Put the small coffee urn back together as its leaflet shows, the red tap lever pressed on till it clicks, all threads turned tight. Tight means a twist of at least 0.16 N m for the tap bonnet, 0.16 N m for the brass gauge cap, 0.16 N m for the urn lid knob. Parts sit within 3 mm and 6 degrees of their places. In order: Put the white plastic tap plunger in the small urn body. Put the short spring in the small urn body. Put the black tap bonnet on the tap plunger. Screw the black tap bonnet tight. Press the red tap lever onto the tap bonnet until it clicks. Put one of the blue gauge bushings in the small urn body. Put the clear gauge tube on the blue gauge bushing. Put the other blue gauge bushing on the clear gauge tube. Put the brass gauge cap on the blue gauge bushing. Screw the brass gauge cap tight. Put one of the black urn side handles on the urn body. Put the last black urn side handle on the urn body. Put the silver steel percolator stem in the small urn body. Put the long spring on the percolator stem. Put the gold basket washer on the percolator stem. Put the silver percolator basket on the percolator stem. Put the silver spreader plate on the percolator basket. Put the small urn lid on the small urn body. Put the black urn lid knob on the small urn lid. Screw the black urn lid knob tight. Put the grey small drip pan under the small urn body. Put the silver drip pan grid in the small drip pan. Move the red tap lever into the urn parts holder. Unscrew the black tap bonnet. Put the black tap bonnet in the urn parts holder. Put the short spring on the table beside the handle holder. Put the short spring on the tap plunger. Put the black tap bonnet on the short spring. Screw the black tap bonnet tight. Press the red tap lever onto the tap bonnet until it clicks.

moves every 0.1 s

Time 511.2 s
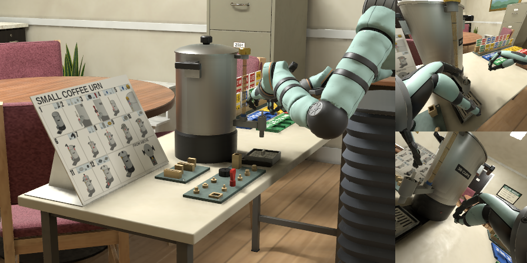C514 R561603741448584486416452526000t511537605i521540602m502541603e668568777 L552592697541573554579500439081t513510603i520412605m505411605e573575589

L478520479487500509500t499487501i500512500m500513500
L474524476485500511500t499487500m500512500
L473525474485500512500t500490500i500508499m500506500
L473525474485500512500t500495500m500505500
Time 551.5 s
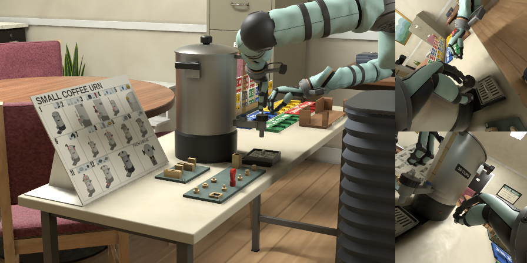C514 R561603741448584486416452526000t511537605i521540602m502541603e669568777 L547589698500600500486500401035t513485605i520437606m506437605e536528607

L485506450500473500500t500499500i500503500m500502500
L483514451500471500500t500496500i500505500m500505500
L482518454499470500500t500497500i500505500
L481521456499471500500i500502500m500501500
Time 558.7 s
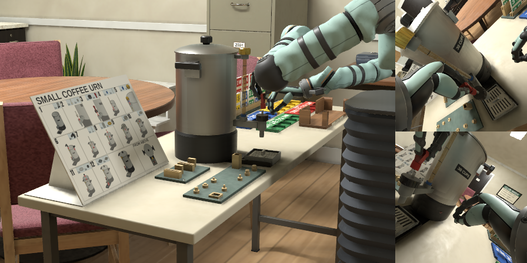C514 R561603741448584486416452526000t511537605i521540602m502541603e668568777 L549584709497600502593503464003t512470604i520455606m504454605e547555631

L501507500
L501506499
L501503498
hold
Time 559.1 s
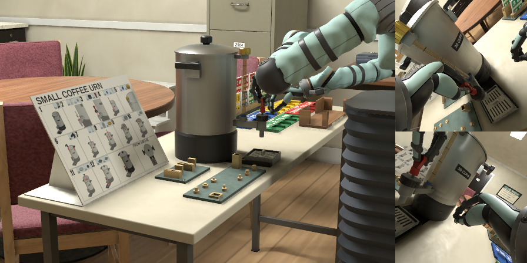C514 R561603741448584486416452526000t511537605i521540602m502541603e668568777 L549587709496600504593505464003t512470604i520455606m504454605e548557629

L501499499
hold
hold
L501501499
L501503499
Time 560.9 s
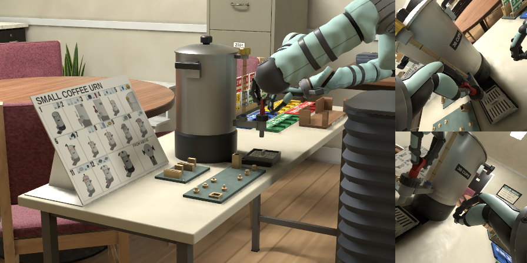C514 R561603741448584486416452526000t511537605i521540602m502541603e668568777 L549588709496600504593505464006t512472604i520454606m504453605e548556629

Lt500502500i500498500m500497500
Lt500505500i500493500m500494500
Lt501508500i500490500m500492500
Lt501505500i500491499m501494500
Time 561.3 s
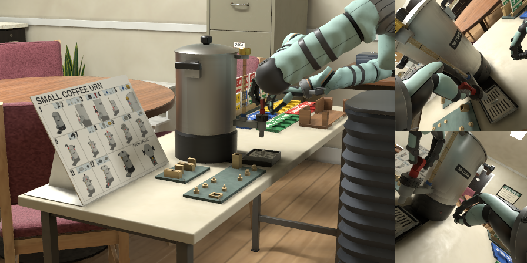C514 R561603741448584486416452526000t511537605i521540602m502541603e668568777 L549589709496600504593505464016t512476604i520448606m504447605e548556629

Lt501502500m501496500
Li500498500
hold
R501500497 L501497499
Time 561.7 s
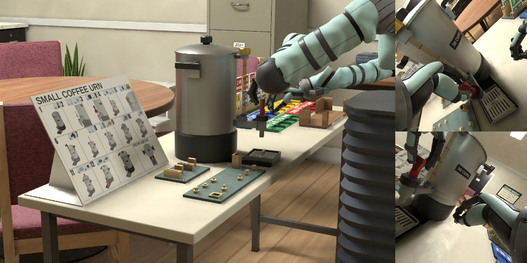C514 R561603741448584486416452526000t511537605i521540602m502541603e668568777 L549589709496600504593505464023t513478604i520443606m505444605e548556629

R503505488502501501500 L501490499
R506511477505503501500 L501483498
R509516466507504501500 L501476490
R511520457508505501500e504530458 L503472480t500502500i500498500m500497500
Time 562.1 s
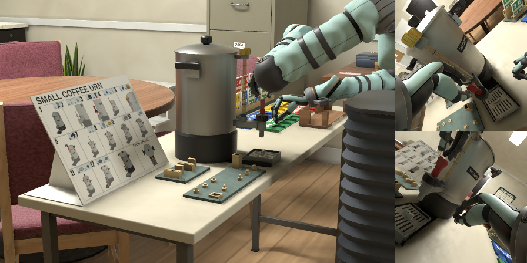C514 R564609730446584495418449526000t511537605i521540602m502541603e670577768 L550581707496600504593505464023t513478604i520443606m505443605e547555629

R512522454509506501500e504528453 L505476468t500508500i500492500m500492500
R512522454509506501500e504525450 L507482458t500513500i500487500m500487500
R512522454509506501500e503520451 L510487455m500489500
R511522456508505501500e500515453 L512489457
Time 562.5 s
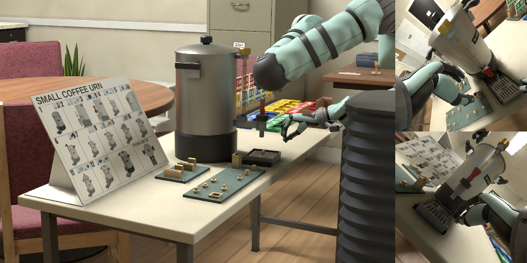C514 R569619710445583511421445526000t511537605i521540602m502541603e671588746 L553573689495600505593506463046t513490604i520431606m505431605e544552616

R505522466506504501500e495510462 L512492467499500500500e502499475
R498522477505503501500e490506473 L509495479e529542489
R492520490 L504498489t500501500e534549498
R489517499 Le517521500
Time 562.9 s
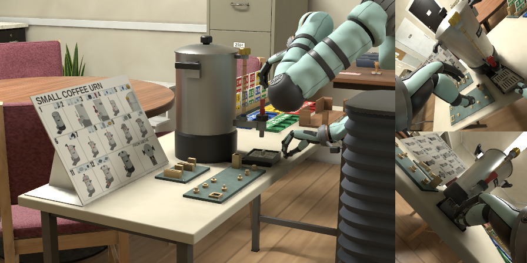C514 R567629702445581518423442525000t511537605i521540602m502541603e668591733 L556572680496600505593505463049t513492604i520430606m505430605e553563610

R493509502
hold
hold
hold
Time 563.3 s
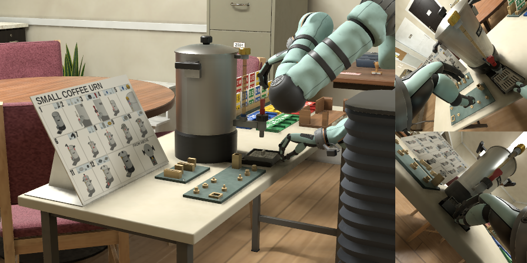C514 R566631702445582518422442525000t511537605i521540602m502541603e665590733 L556572681496600504593506463050t513492604i520430606m505430605e554564610

R501499500
L501499500
R499499501
R498498501
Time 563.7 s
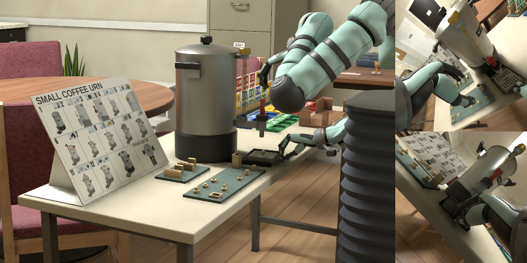C514 R565631703445582518422442525000t511537605i521540602m502541603e665590733 L556572680496600504593506463050t513492604i520430606m505430605e554564609

R497498501
R497499502
R498499502
R498499501
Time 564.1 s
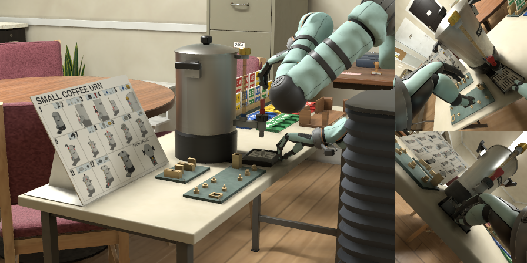C514 R564631703445582518422442525000t511537605i521540602m502541603e664590733 L556572680496600504593506463050t513492604i520430606m505430605e554564609

R498499501
R498499502
R498499502
R499499501
R499499501
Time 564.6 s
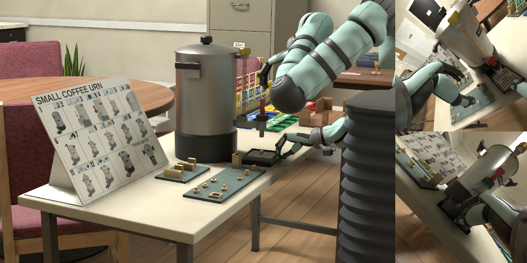C514 R563631703445582518422442525000t511536605i521540602m503540602e663590733 L556572680496600504593506463050t513492604i520430606m505430605e554564610

Rt500499500m499501500
hold
R499500501
hold
R501499500
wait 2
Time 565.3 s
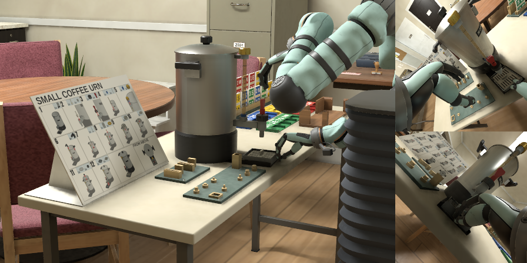C514 R563630703445582518422442525000t511536605i521540602m502540602e663590733 L556572680496600504593506463050t512492604i520430606m505430605e554564610

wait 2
Rt499500500
hold
R505497499
R512492496500500499500i500497499
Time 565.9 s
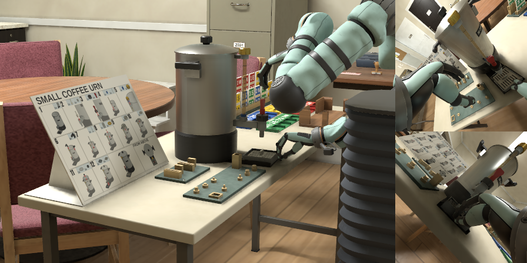C514 R564630703445582518422443525000t511536605i521540602m502541603e664590733 L556572681496600504593506463050t513492604i520430606m505430605e554564609

R517485500499500496500t499496501i500501500m501502501
R519480509498499493500t499484502i502513502m500512502
R519477518497498490500t499473502i502525502m500524502
R519474524496497486500t500473500i500524501m500525500e514494525
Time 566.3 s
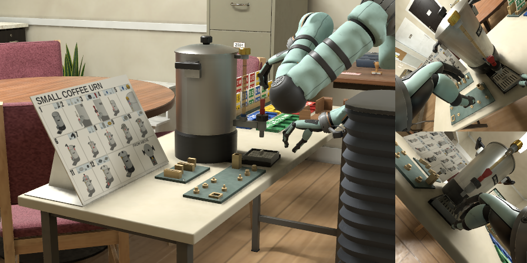C514 R573621708456589513415454526025t510519607i523555604m502557605e672590737 L556572680496600504593506463050t513492604i520430606m505430605e554564609

R519473528496497485500t501483499i499520500m501519500e510493527
R519473528496497485500i498511500m502510500e508492524
R517475524496497486500t501498499m502504500
R514480519497497489500i499502501m502501500
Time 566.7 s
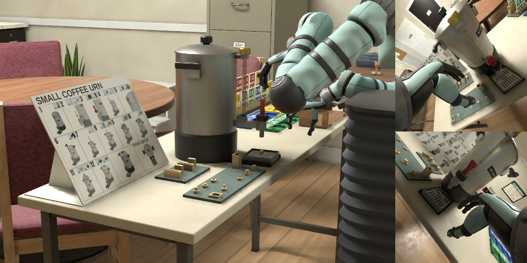C514 R581611719476597506406475523050t511507605i521570604m504571604e676586748 L556572681496600504593506463050t513492604i520430606m505430605e554564609

R509488512499499493500t501500499
R503494504500500497500
hold
R500499500t501501500i499500501m501500501
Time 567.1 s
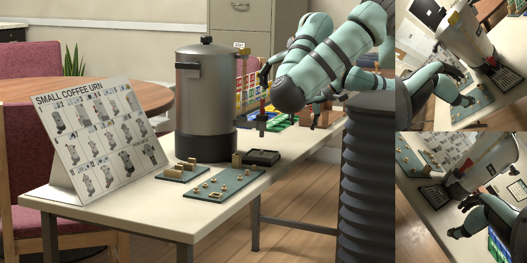C514 R582609721480598505405479523050t511507605i521570605m505571604e677586750 L556572681496600504593506463050t513492604i520430606m505430605e554564609

hold
R501499500
Rt501500500
hold
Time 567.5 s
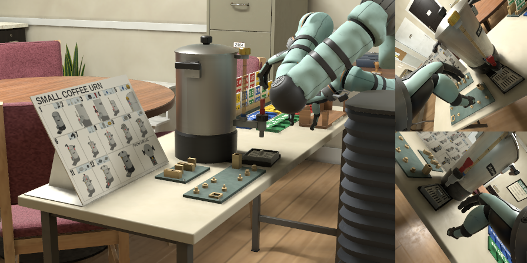C514 R582609721480598505405479523050t512508605i520570605m506571605e677586750 L556572681496600504593506463050t513492604i520430606m505430605e554564609

hold
hold
hold
hold
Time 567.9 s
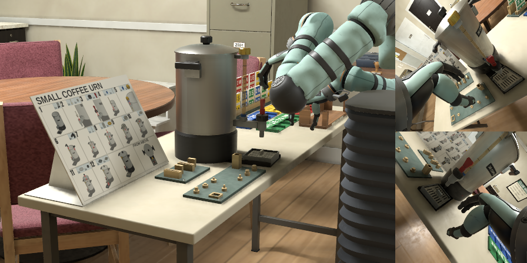C514 R582609721480598505405479523050t513508605i520570605m506571605e677586750 L556572681496600504593506463050t513492604i520430606m505430605e554564609

done
